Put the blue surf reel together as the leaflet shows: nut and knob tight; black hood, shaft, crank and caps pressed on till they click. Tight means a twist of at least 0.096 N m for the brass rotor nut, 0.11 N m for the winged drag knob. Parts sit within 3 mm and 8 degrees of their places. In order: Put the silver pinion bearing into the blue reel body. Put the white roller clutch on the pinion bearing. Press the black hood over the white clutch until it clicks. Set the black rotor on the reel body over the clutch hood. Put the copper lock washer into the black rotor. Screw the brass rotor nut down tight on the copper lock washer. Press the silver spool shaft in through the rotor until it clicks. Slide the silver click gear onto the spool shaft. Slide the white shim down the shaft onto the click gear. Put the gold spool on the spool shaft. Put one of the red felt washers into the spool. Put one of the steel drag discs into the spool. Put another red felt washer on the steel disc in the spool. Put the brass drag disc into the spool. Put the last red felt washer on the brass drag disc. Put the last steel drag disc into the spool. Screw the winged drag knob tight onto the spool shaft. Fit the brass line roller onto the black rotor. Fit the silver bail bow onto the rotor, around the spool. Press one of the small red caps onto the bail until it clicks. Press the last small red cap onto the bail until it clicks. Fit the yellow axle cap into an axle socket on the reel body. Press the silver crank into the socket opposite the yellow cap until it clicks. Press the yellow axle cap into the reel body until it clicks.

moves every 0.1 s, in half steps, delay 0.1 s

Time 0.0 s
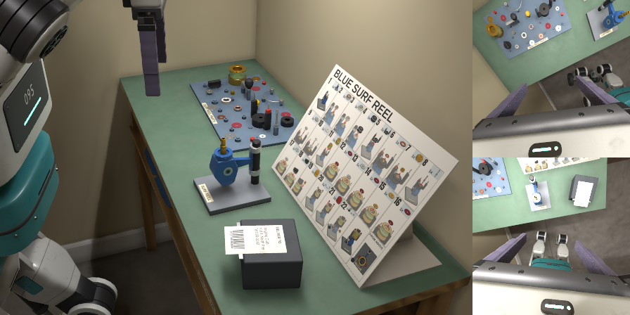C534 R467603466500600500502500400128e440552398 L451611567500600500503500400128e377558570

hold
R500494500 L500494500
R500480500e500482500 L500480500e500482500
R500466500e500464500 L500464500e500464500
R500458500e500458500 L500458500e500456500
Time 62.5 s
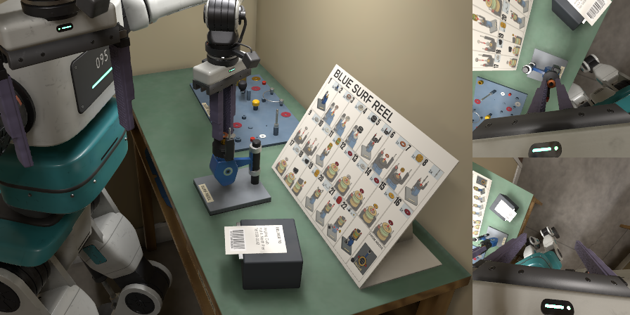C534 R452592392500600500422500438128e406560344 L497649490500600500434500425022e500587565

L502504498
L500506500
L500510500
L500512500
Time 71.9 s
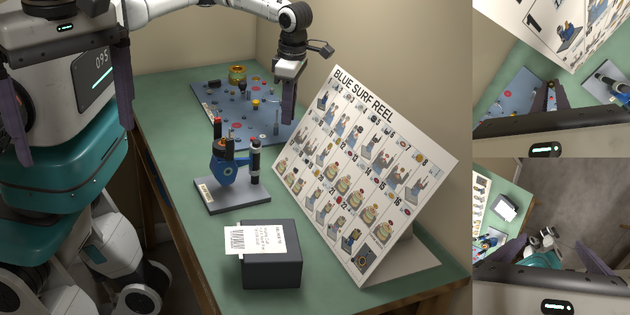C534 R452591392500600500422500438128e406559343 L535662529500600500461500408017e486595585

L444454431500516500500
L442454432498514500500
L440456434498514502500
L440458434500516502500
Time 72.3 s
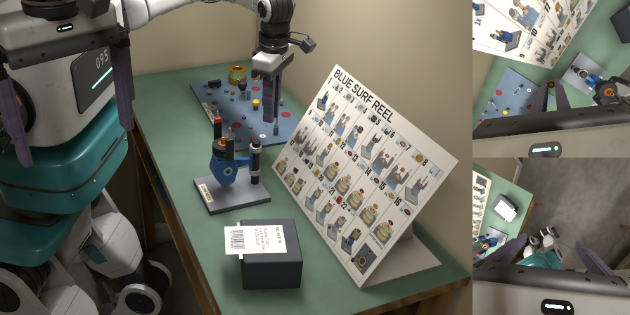C534 R452592392500600500422500438128e406560344 L522652513501600500450500413017e490591580

L436460435500514502500
L435462437498514502500
L436470441498514502500e523474463
L441476448500512500500e523474459
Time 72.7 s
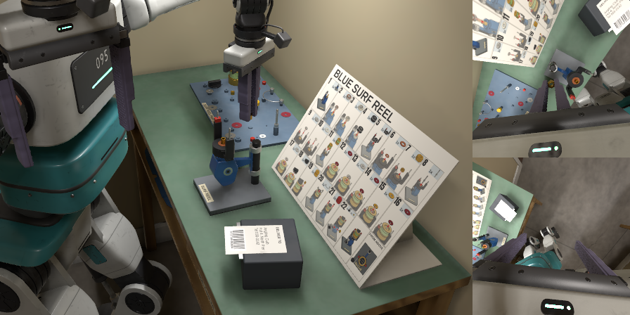C534 R452592392500600500422500438128e406560344 L509644501500600500442500419017e495588574

L449488459500510500500e518482466
L459502467498508502500
L476522480498506502500
L490536492
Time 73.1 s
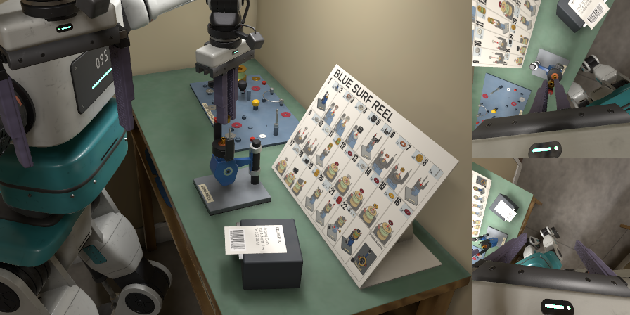C534 R451592392500600500422500438128e406560344 L497642491500600500435500424017e500584565

L498536498
L500526500
L500512500
hold
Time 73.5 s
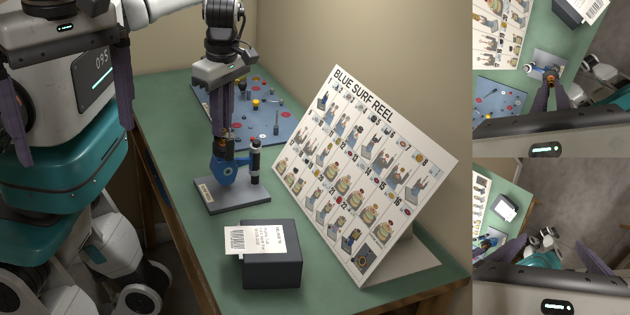C534 R452592392500600500422500438128e406560344 L496649490500600500434500425017e500587565

hold
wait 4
L502502500
L506502497
L507504495500502500500
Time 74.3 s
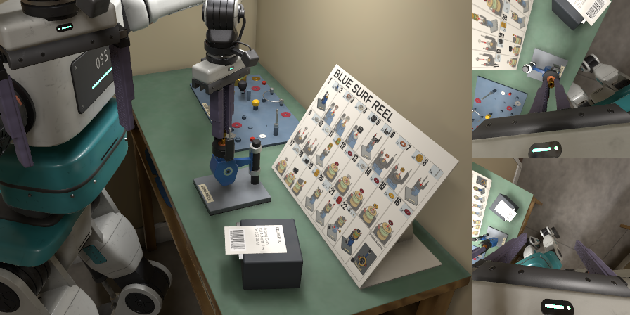C534 R452592392500600500422500438128e406560344 L497649490500600500434500425017e500587565

L504506497
L500508500
L500508500
L500510500
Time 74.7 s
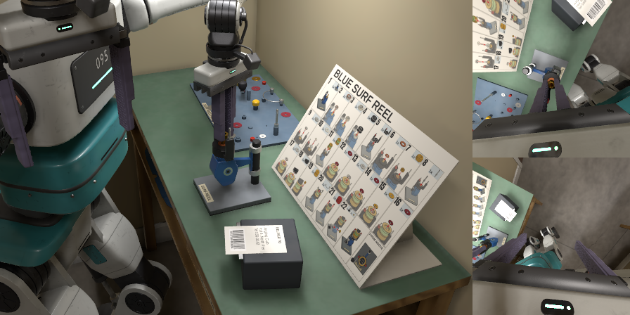C534 R452592392500600500422500438128e406560344 L497650490500600500434500425017e501588565

L500512500
L500500500
hold
hold
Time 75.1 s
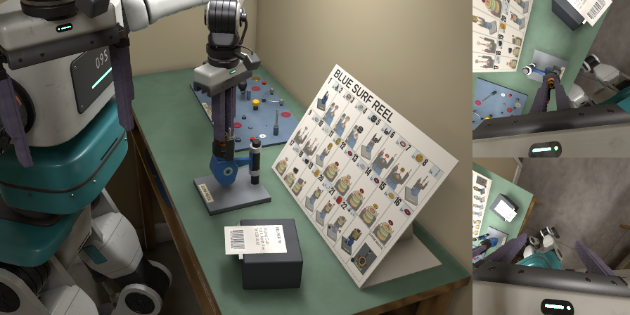C534 R452592392500600500422500438128e406560344 L498650490500600500434500425017e501588565

hold
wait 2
L500498500
L500494500
hold
